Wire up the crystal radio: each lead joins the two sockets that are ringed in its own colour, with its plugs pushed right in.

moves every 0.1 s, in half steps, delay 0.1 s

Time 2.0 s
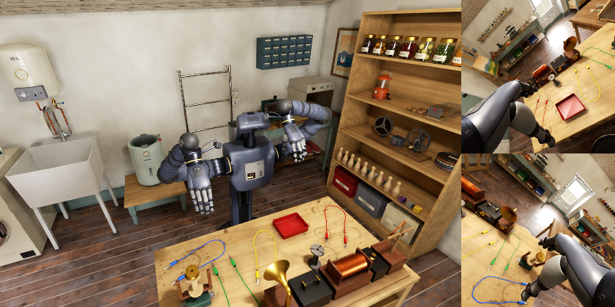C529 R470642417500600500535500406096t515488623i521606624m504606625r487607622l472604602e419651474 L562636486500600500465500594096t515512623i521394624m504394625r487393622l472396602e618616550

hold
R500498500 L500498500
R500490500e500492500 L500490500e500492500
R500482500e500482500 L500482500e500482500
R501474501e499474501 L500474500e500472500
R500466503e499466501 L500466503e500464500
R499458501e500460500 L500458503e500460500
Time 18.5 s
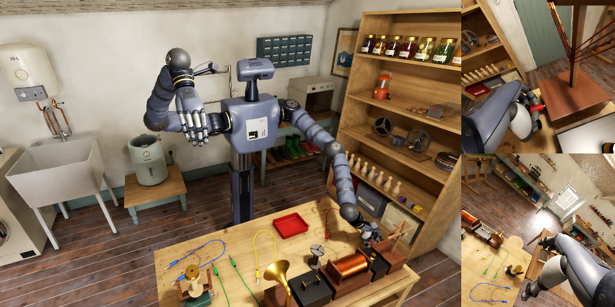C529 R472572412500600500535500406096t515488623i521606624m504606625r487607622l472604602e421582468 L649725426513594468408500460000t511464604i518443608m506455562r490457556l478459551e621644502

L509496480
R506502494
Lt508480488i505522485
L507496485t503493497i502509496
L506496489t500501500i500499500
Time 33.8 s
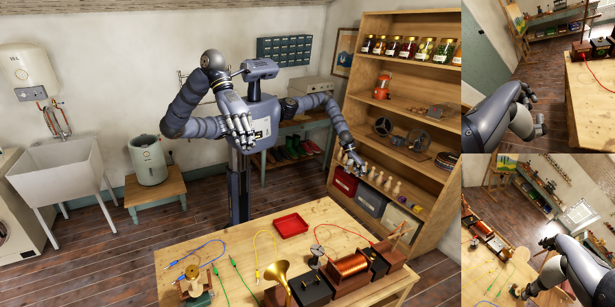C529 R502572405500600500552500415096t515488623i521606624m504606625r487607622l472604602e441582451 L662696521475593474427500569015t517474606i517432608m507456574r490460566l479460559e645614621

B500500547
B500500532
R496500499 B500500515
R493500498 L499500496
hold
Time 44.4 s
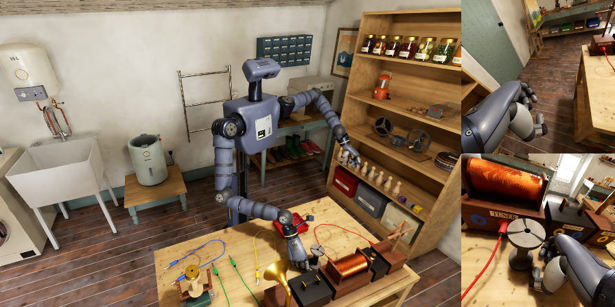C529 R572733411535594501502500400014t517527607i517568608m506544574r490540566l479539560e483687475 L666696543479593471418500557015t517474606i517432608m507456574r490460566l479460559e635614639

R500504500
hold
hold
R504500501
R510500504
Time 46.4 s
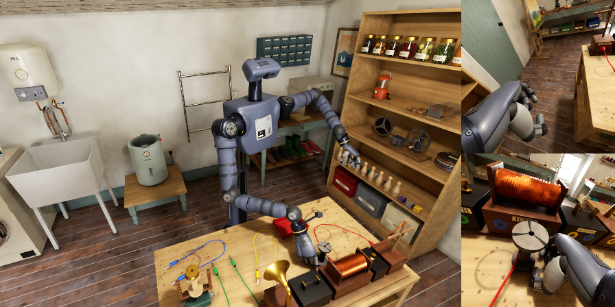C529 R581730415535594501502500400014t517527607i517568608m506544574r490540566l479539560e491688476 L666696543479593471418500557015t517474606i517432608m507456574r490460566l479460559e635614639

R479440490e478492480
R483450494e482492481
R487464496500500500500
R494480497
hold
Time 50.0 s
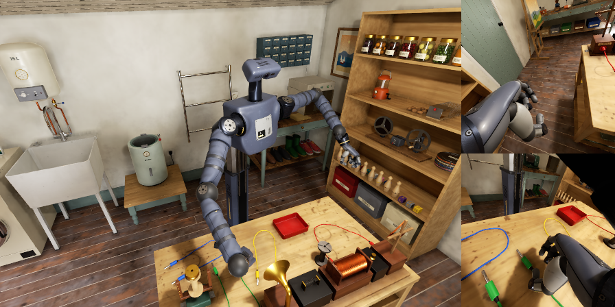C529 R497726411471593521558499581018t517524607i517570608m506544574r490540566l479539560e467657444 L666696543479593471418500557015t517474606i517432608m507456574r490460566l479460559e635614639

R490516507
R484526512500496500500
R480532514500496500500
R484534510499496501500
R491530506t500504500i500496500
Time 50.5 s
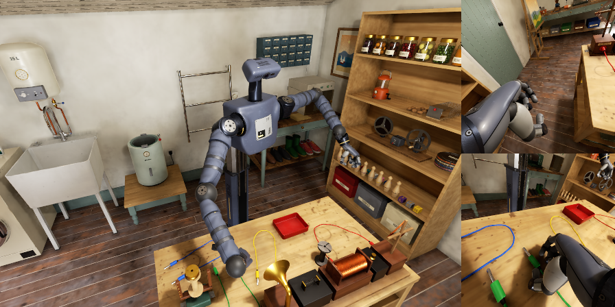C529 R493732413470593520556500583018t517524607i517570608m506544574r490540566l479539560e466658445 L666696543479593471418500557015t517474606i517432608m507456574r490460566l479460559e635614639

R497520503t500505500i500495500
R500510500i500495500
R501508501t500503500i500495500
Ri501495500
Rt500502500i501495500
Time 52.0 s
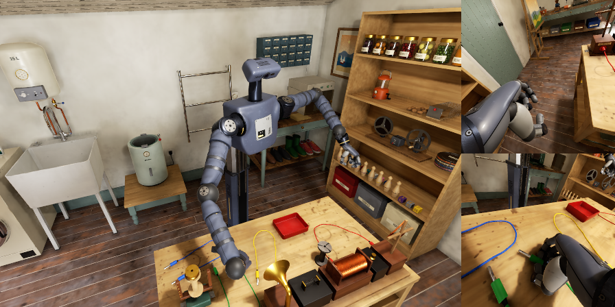C529 R492736413470593519555501583001t517535604i522557607m506544570r490540562l479539556e468660446 L666696543479593470418500557015t517474606i517432608m507456574r490460566l479460559e635614639

Rm500500497r500500497l500500498
Rt503511495i497487492m500500497r500500497l500500498
R501498501
R501492501500502500500t504511495m500500497r500501498l500501498
R500480500499510501500t504510496i501487493m500500497
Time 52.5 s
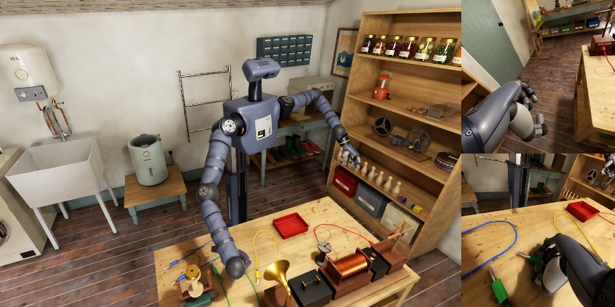C529 R492735414470593519555501583001t517535605i520558607m506544566r491540558l479540553e467660446 L666696543479593471418500557015t517474606i517432608m507456574r490460566l479460559e635614639

R500468500497520503500t503505499i500492496r499501498
R499460499494532503500t502503499i500493497m500501498r499501499l500501499
R500454500493544504500m500501499e433474512
R503454500491552508500t501505497r500502499
R507458499490558510500i502493496
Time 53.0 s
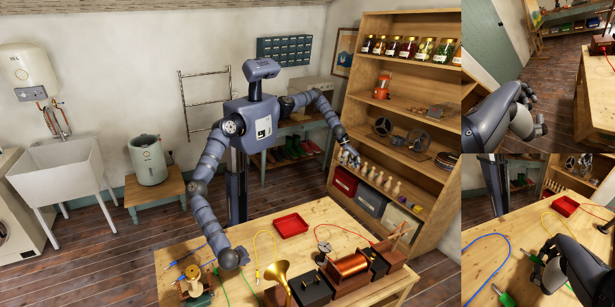C529 R492725413472593522576507564003t519534606i518558608m506545562r490542556l478542551e456656448 L666696543479593471418500557015t517474606i517432608m507456574r490460566l479460559e635614639

R517466497493562510500
R526476498494562511500t501507497i502491495
R537486498494562511500t501504498i501493496
R544494497496562513500t501505498i501492495
R548500495498562513500t501504498i501493496
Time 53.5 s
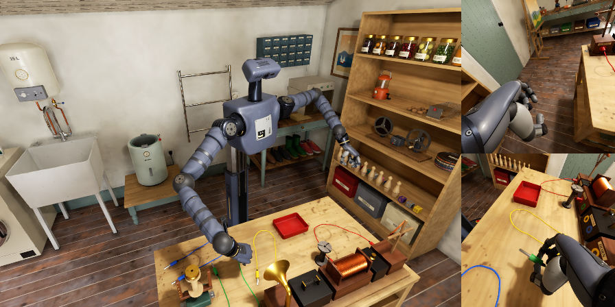C529 R498719413477593530597519517003t519534606i519558608m506545562r490543556l478542551e442649452 L666696543479593471418500557015t517474606i517432608m507456574r490460566l479460559e635614639

R548500495500562514500
R548500495503562514500
R548500495503562514500t501505498
R550500497504562513500t501507497i501491495
R550500497505562511500t501505498i501492496
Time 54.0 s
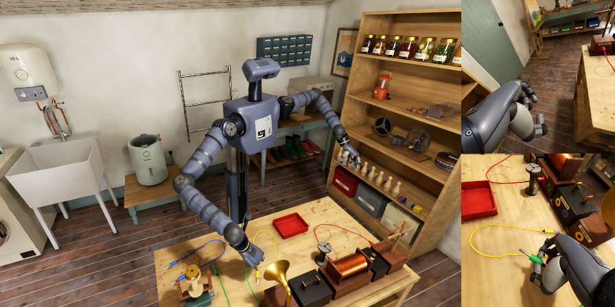C529 R513718412486589543584533457003t519534606i519558608m506545562r490543556l478542551e442650453 L666696543479593471418500557015t517474606i517432608m507456574r490460566l479460559e635614639

R550500497508562511500t501507497i501491495
R550500497510562510500t501508496i501490494
R548500495511562509500t502510495i502488493
R547500497511562506500t502512494i503487492
R547500499511562506500t502513494i502486491e528516495
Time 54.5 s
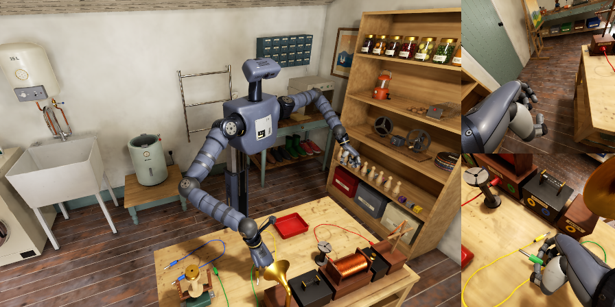C529 R528718412507585553544545422002t519534605i522557607m506545562r490543556l478542551e447654451 L666696543479593471418500557015t517474606i517432608m507456574r490460566l479460559e635614639

R547500499513562504500t502511495i500487491
R547500497514562503500t502513494
R547502497514562500500
R547500499513562499500t501508496i502490494
R547500502514562497500t501504499i501494497
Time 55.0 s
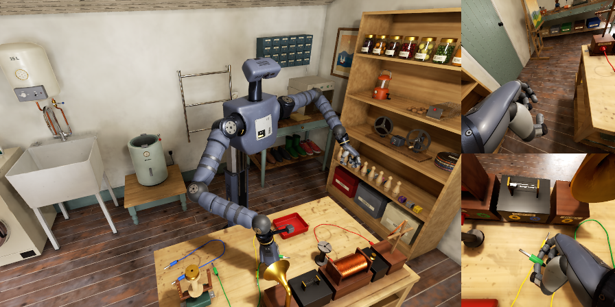C529 R542718411536578551494556418002t519534605i518557607m506545562r490543556l478542551e456660451 L666696543479593471418500557015t517474606i517432608m507456574r490460566l479460559e635614639

R547500502514562495500
R545502501513560493500
R545502501513560493500
R547500502511562492500
R547500505509562489500e534528515
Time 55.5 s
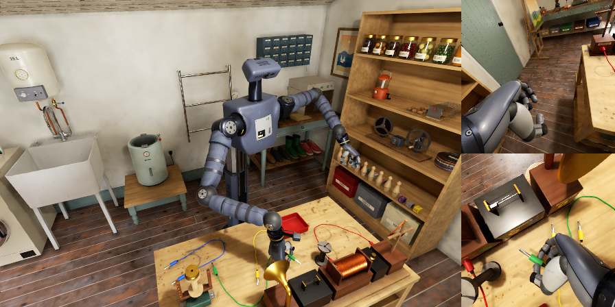C529 R555718411564570531455567441003t519533607i518558607m506545562r490543556l478542551e466668453 L666696543479593471418500557015t517474606i517432608m507456574r490460566l479460559e635614639

R547502505509560489500e535528516
R547508505506552489500e541528519
R548512504504544490500
R547518505503534494500
R547520505501524496500
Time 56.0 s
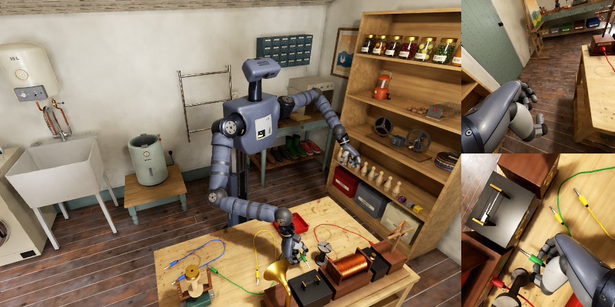C529 R569720411578562500440575471003t519533607i518558607m506545562r490543556l478542551e476675458 L666696543480593471418500557015t517474606i517432608m507456574r490460566l479460559e635614639

R542518506500514497500t499507497i501492497
R537514506500506497500
R528510506
R521508505500502500500
R514504503
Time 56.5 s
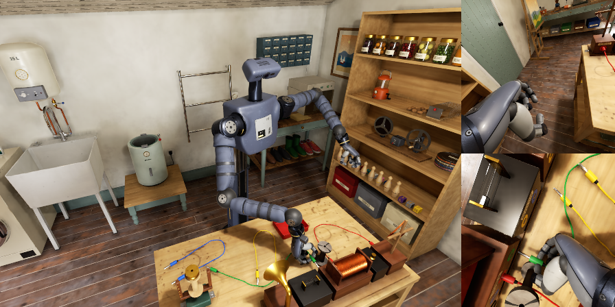C529 R579724412579561492440576477003t517534606i518557608m506545562r490543556l478542551e487679461 L666696543479593471418500557015t517474606i517432608m507456574r490460566l479460559e635614639

R508502503t502508497
R504502499
hold
R500498497
R500498497
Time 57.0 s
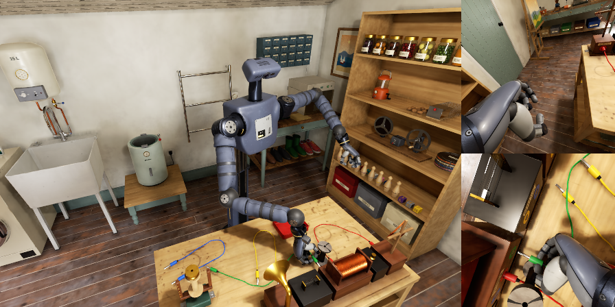C529 R581725412579561492439576478003t517534607i518557608m506545562r490543556l478542551e489679461 L666696543479593471418500557015t517474606i517432608m507456574r490460566l479460559e635614639

hold
hold
hold
R500498500499496499500
R501498499496494499500
R503498494494494497500
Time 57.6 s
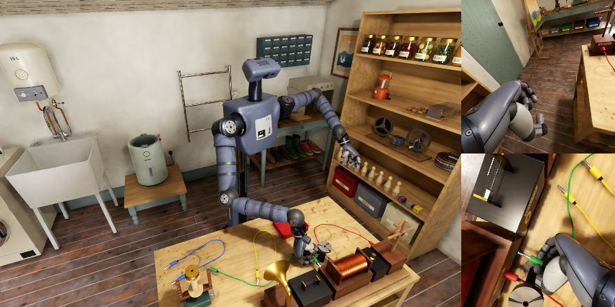C529 R581724412579560493440576477003t517534607i518557608m506545562r490543556l478542551e489679461 L666696543479593471418500557015t517474606i517432608m507456574r490460566l479460559e635614639

R503496492
R503498489499498499500
R504498487
R503500489
R503500492
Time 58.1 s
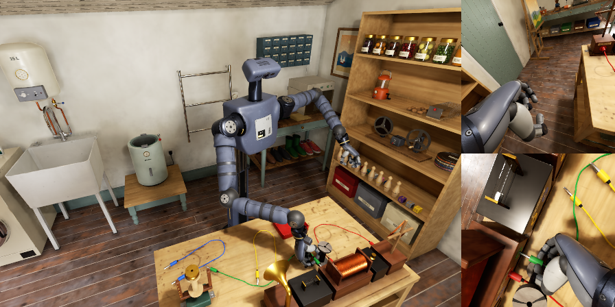C529 R582724409581559494442577472003t517534607i518557608m506545562r490543556l478542551e489678460 L666696543479593471418500557015t517474606i517432608m507456574r490460566l479460559e635614639

hold
hold
hold
hold
R502500493t502512494i502488493m500500501
R505498485t502515492i503486491
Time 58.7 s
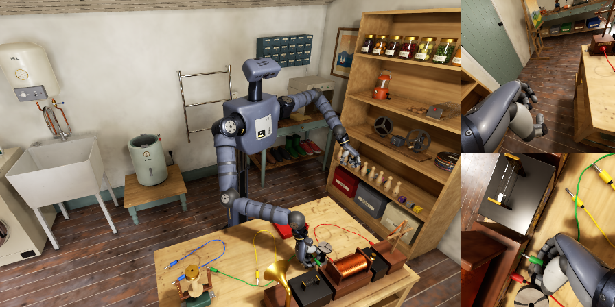C529 R583724408581559494442577473003t517534607i518557608m506545562r490543556l478542551e490678460 L666696543479593471418500557015t517474606i517432608m507456574r490460566l479460559e635614639

R507498482
R507498479t503516492i503485491
R509498478t504519489i504482488
R507496476t504521487i504480486
R509494472t505523485i505478484
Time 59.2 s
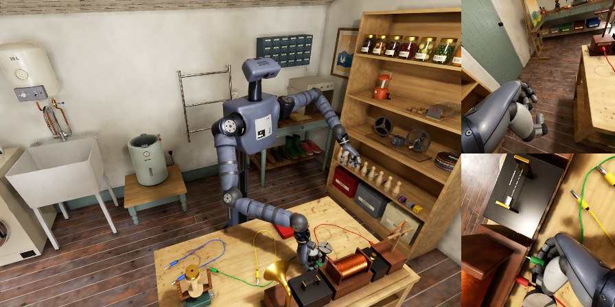C529 R584724405580559494442577473001t515535605i519557608m506545563r490543556l478542551e493677459 L666696543480593470418500557015t517474606i517432608m507456574r490460566l479460559e635614639

R512496466t506525483i506476481
R513496459t507527481i506474479
R513496456
R511496459i507473479
R508498468t509526482i507473478
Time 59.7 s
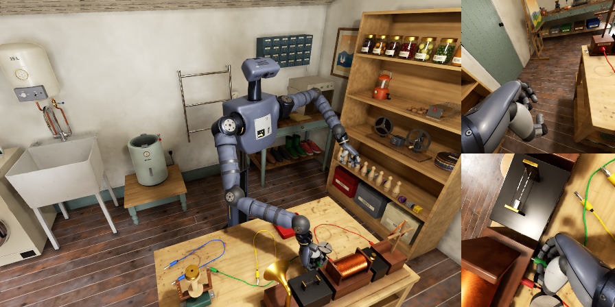C529 R585724401580559494442577473000t513536605i518558608m506545563r490543556l478542551e496675458 L666696544480593470418500557015t517474606i517432608m507456574r490460566l479460559e635614639

R505498479
Rt506521488i505478485
R502498484t502507497i502491496e499492490
R502498490t500499500i500501500
R501498496t500498500i500502500
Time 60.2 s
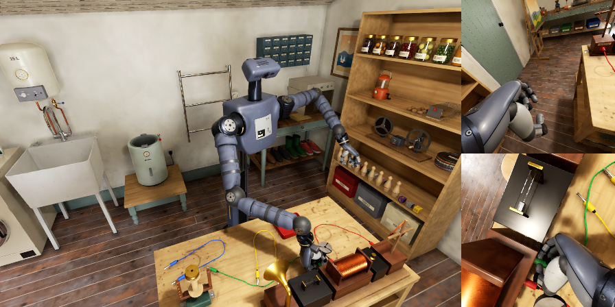C529 R585724401580559494441576473001t513536605i518558609m506545563r490543556l478542551e497674457 L666696543480593470418500557015t517474606i517432608m507456574r490460566l479460559e635614639

R499500501t500496501i499503500
Rt500496500i499503499
Rt502494500i499506499m500499505r500498504l500499504
Rt504496500i500504499m500500506r500499504l500499503
Rt504498501i500502500m500500506r500498507l501498506
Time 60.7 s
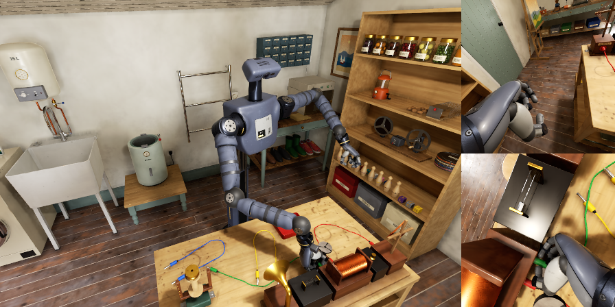C529 R585724401581559494442577473010t514529605i517565608m506544566r490542558l478541553e496674457 L666696543479593471418500557015t517474606i517432608m507456574r490460566l479460559e635614639

R497500500m500500506l500499503 L497500497
R494496503m500499505r500500503l500500503 L487500493500504500500
R490492504r500500502l500500502 L471502484500510500500
R480486508499496501500r500500502l501499502 L448504469500518500500
R473480512499492504500t500498500i500502499m500500501l501500501 L427506456500524500500
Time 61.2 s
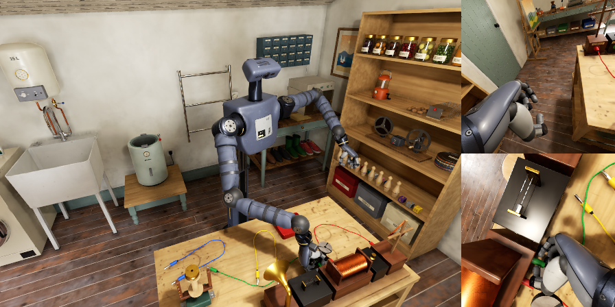C529 R584722401581559494442576472011t517528606i518566608m506544574r490541564l478540558e494675457 L662696540478593472421500561015t517474606i517432608m507456574r490460566l479460559e635614639

R467474515498484507500r500500502l501500501 L409508446500530500500
R463470519496476513500i500501500r500500501l500500501 L395508437500534500500
R460470519493466518500 L389510434500536500500
R459472515490456521500 L389510434500536500500
R457474508487452521500 L391510436500536500500
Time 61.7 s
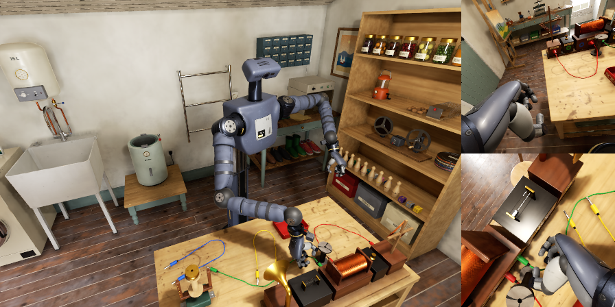C529 R574715406573568508442568455014t517526606i518567608m506544574r490540566l479539560e484673454 L634699525471593480443500582015t517474606i517432608m507456574r490460566l479460559e642619629

R453476503484452521500 L394508436500534500500e534536420
R448476500483454519500e448466478 L402506442500532500500e530530418
R441476499481456515500 L417506452500528500500e523526425
R434474500481458512500 L440504466499520501500e514518445
R428472506483460511500 L462502478499512501500
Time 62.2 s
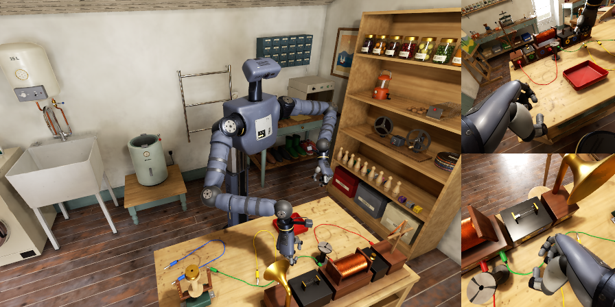C529 R558709408552582523458548423014t517526606i518567608m506544574r490540566l479539560e471665449 L608701510466593489470500595015t517474606i517432608m507456574r490460566l479460559e650629608

R423472507483462508500 L483502491500506500500
R422472506481462507500 L496502499
R421470504482464504500
R422472506480464502500
R426476507479460501500
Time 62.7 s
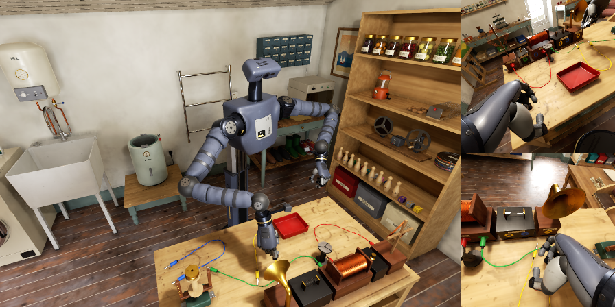C529 R536702409538590524487531406014t517526606i518567608m506544574r490540566l479539560e448651449 L605701508465593491473500596015t517474606i517432608m507456574r490460566l479460559e651630603

R431478509479458498500
R438482510477456497500
R445486512476456495500
R453490512479460493500
R462494509483464491500
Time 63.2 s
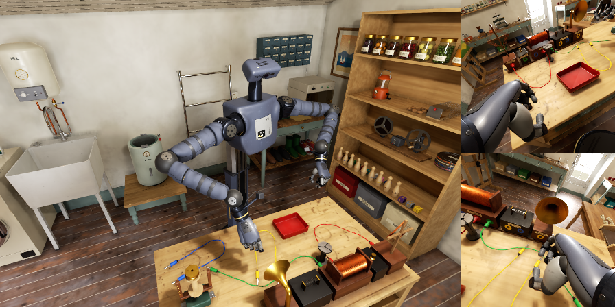C529 R519697412531594517526509404014t517526606i518567608m506544574r490540566l479539560e428623454 L605701508465593491473500596015t517474606i517432608m507456574r490460566l479460559e651630603

R473496507487474493500
R483498505493484496500
R493498504497492497500
hold
hold
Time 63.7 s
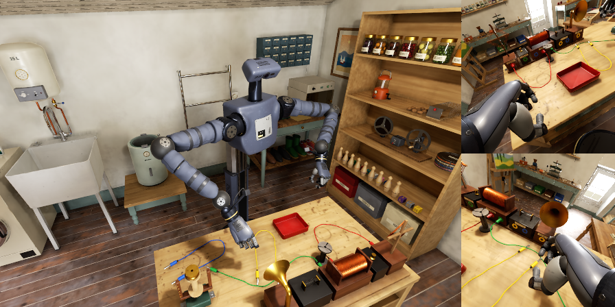C529 R513696413532593515543500410014t517526606i518567608m506544574r490540566l479539560e426607456 L605701508465593491473500596015t517474606i517432608m507456574r490460566l479460559e651630603

hold
B500500497
B500500492
B500500486
R499500499 B500500480
L499498499 B500500474
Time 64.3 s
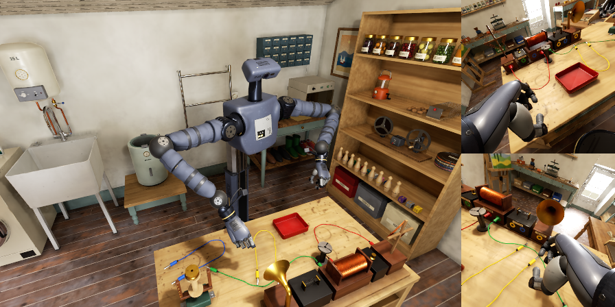C529 R509696413533593514540500409014t517526606i518567608m506544574r490540566l479539560e424607458 L604701505465593491476500597015t517474606i517432608m507456574r490460566l479460559e652630601

R497500500 B500500468
B500500464
B500500459
B500500454
B500500449
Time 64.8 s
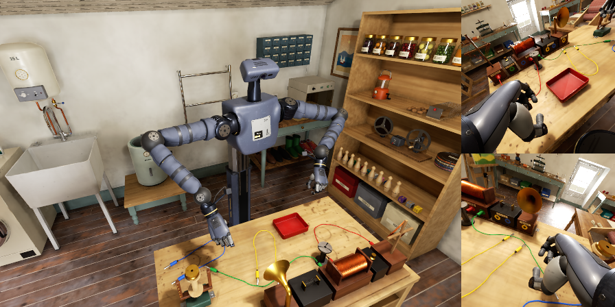C529 R489696416535593510528500404014t517526606i518567608m506544574r490540566l479539560e412607470 L595701494464593496489500599015t517474606i517432608m507456574r490460566l479460559e656630583

L497500500 B500500444
B500500440
R497500500 B500500436
L500500500 B500500433
B500500430
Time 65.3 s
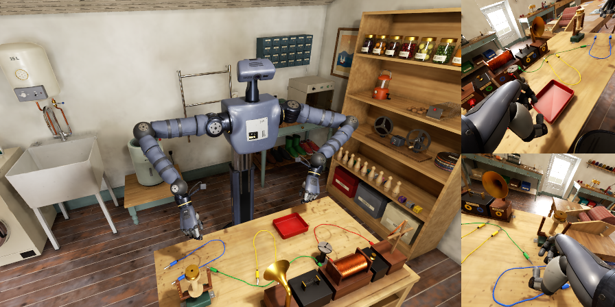C529 R457696426536593502505500400014t517526606i518567608m506544574r490540566l479539560e395606495 L578701478464593504512500599015t517474606i517432608m507456574r490460566l479460559e657630553

B500500427
B500500423
B500500421
B500500419
B500500418
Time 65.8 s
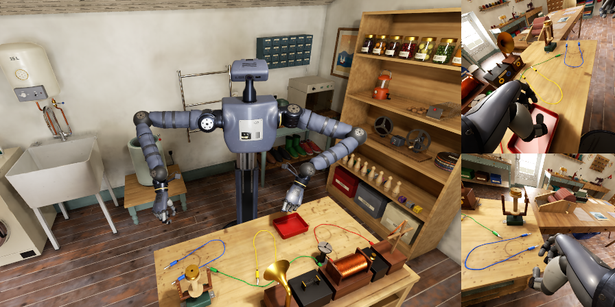C529 R420696449535593491477500403014t517526606i518567608m506544574r490540566l479539560e381606533 L551701465467593514540500592015t517474606i517432608m507456574r490460566l479460559e649630514

B500500416
B500500415
B500500415
B500500415
B500500415
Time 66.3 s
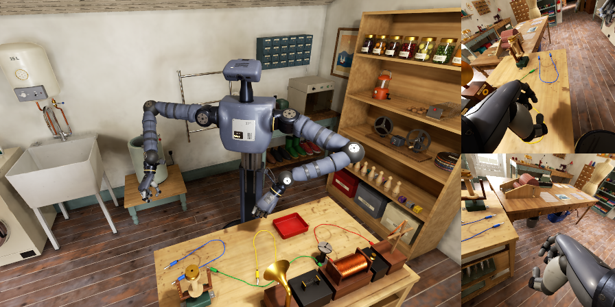C529 R390696486530593481447500415014t517526606i518567608m506544574r490540566l479539560e379606578 L519701459474593524567500574015t517474606i517432608m507456574r490460566l479460559e627630475

B500500416
B500500417
B500500419
B500500420
B500500423
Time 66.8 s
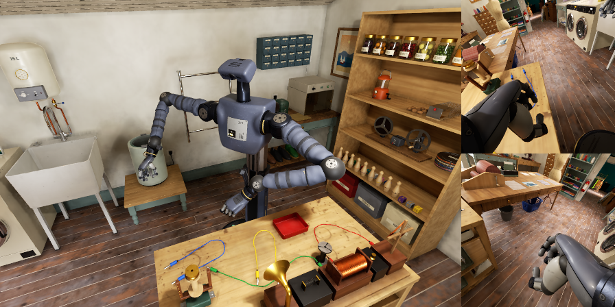C529 R373696530523593472423500436014t517526606i518567608m506544574r490540566l479539560e391606621 L487701464482593531587500550015t517474606i517432608m507456574r490460566l479460559e595630445

B500500426
B500500429
B500500432
B500500435
B500500440
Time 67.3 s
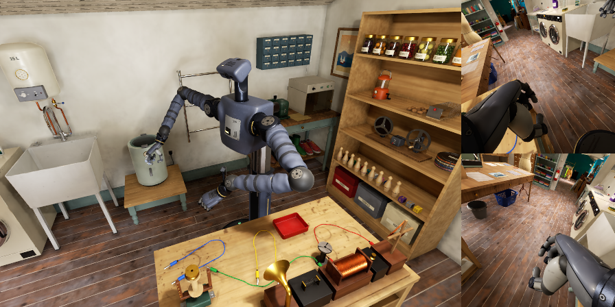C529 R370696571514593467409500459014t517526606i518567608m506544574r490540566l479539560e413606654 L462701477492593535597500524015t517474606i517432608m507456574r490460566l479460559e559630428

B500500444
R501500499 B500500448
B500500453
B500500458
L501500499 B500500463
